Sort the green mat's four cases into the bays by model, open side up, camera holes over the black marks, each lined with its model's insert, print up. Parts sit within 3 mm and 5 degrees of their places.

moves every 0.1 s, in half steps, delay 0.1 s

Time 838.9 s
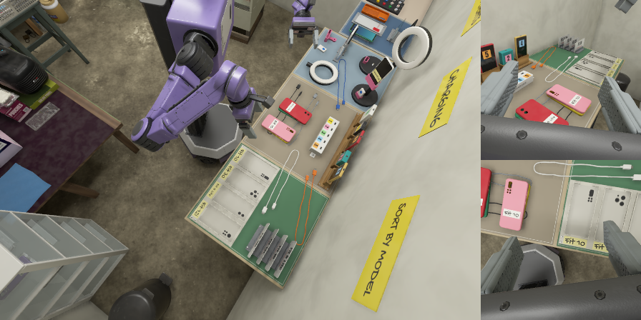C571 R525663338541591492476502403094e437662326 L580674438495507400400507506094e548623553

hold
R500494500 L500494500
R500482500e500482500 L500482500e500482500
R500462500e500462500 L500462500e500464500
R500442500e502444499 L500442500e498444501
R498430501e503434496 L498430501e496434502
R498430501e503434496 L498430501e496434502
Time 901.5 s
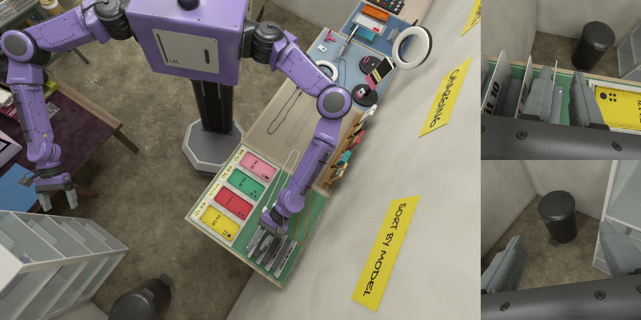C571 R342716273507556417400500491085e342638388 L528713238453557433417499556023e579631338

hold
hold
L500500500499500498500
hold
L501500502
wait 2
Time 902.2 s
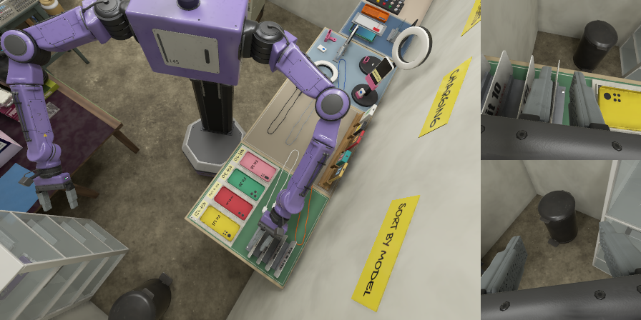C571 R342716273507556417400500491085e342638388 L529714238454558432417500556023e578632338

L502512499501500502500
L504524498503500505496
L504540498
L504548498503500505496
L503548501
L503540501
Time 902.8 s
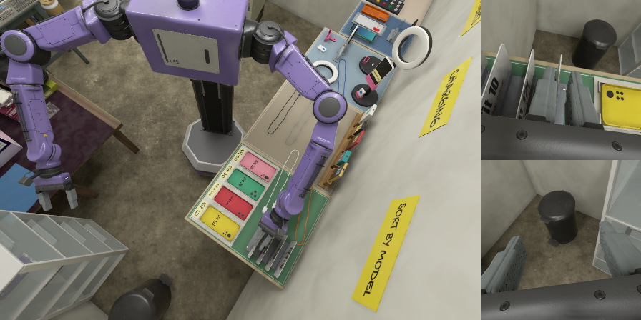C571 R342716273507556417400500491085e342638388 L529718237453557433417498556016e577635337

L501526502
hold
hold
hold
hold
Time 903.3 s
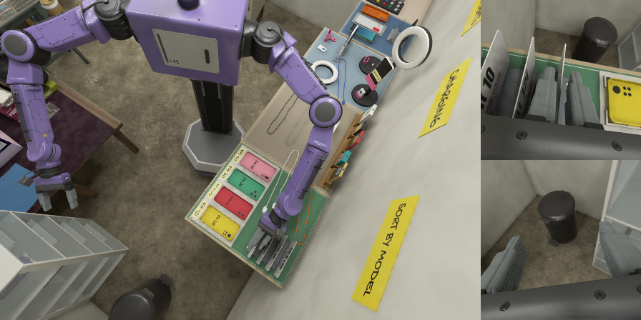C571 R342716273507556417400500491085e342638388 L529724238452557433417497556016e576640337

L500498500500500500484
hold
hold
hold
hold
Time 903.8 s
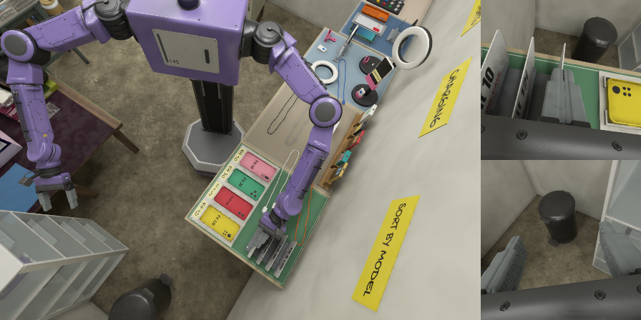C571 R342716273507556417400500491085e342638388 L529723238452557433417497556000e576640337

hold
L500482500
L500460500500498500500
L500438504503492501500
L499428512506484504500
L496438524510468507500
L493454536514454511500
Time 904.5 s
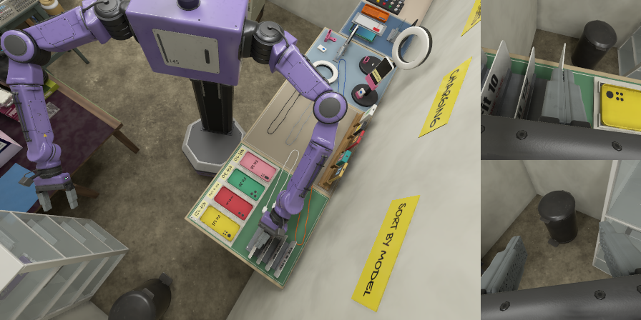C571 R342716273507556417400500491085e342638388 L529717238454557432416496554000e578634338

L493472552514442516500
L497480559513434518500
L500486571510426522500
L502488579506420526500
L498494589502418528500
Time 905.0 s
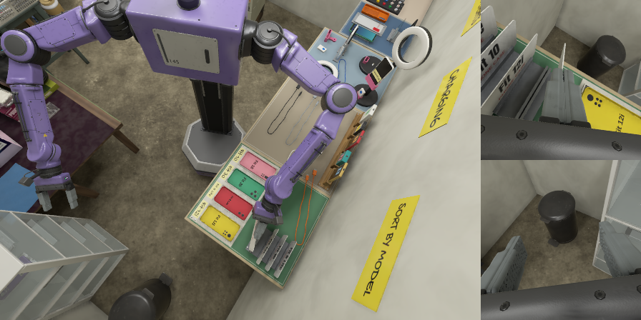C571 R342716273507556417400500491085e342638388 L528711247473561425404484521000e587640348

L497498598497418530500
L498504605493418532500
L499508611488420532500
L499510615486422531500
L498514618483426530500
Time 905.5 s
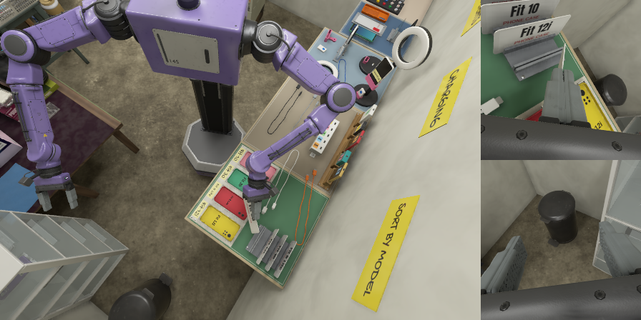C571 R342716273507556417400500491085e342638388 L527711265503557418410465472000e589645352

L500518617480430529500
L500522617477434526500
L501526615476438524500
L501532610474444521500
L502542598477452517500
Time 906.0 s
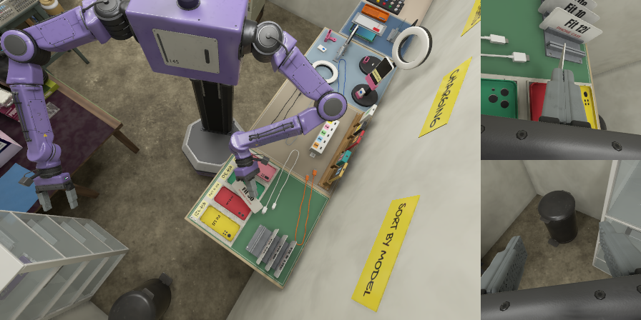C571 R342716273507556417400500491085e342638388 L527713286530549418438445444000e585651349

L501550581480462514500
L502554556486474509500
L500550533
L501536515
L501522506
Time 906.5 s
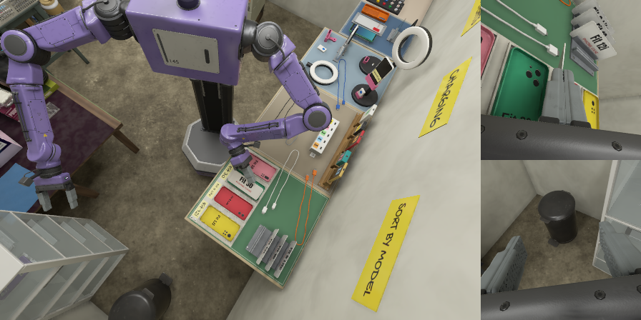C571 R342716273507556417400500491085e342638388 L527722300545543422458433439000e576660344

hold
hold
hold
hold
L502508499
L503518501499500498500
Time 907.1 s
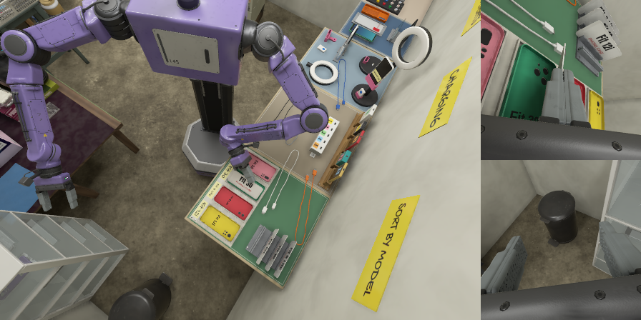C571 R342716273507556417400500491085e342638388 L527724301546543422458433439000e575661344

L503522501
L501522502
L501514502
L501508502500500500540
L500504500500500500540
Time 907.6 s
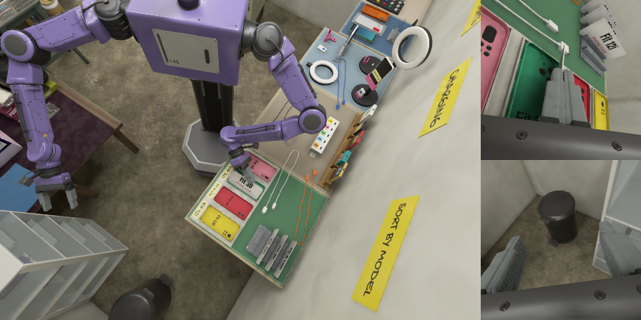C571 R342716273507556417400500491085e342638388 L527727301546542422458433439000e574662344

L500502500500500500533
hold
hold
hold
L508500512
L516500521
